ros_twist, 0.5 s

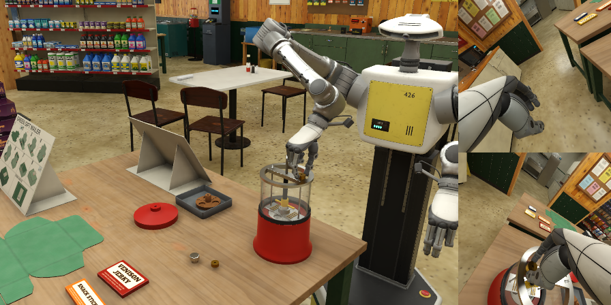R 597 -108 294, 0 1 -100, 93 -36 0, 9, tips 16 33 134, 17 68 135, 7 48 72, -11 44 63. L 600 276 204, 0 0 -100, -99 -17 0, 30, tips 15 -27 134, 25 -73 135, 7 -74 135, -11 -44 71. Base. Camera 1568 411 794, -72 -59 -37, -64 77 0

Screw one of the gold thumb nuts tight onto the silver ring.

right_twist: {linear: {x: 0.001, y: 0.000, z: 0.000}, angular: {x: -0.01, y: -0.01, z: -2.00}}
right_gripper: {position: 0.000}
right_thumb: {thumb_x: 0.000, thumb_y: 0.000, thumb_z: 0.000}
right_index: {index_x: 0.000, index_y: 0.000, index_z: 0.000}
right_middle: {middle_x: 0.000, middle_y: 0.002, middle_z: -0.007}
right_ring: {ring_x: 0.000, ring_y: 0.005, ring_z: -0.003}
left_twist: {linear: {x: 0.000, y: 0.001, z: 0.000}, angular: {x: 0.00, y: 0.00, z: 0.00}}
left_gripper: {position: 0.030}
left_thumb: {thumb_x: 0.000, thumb_y: 0.000, thumb_z: 0.000}
left_index: {index_x: 0.000, index_y: 0.000, index_z: 0.000}
left_middle: {middle_x: 0.000, middle_y: 0.000, middle_z: 0.000}
left_ring: {ring_x: 0.000, ring_y: 0.000, ring_z: 0.000}
cmd_vel: {linear: {x: 0.000, y: 0.000}, angular: {z: 0.000}}
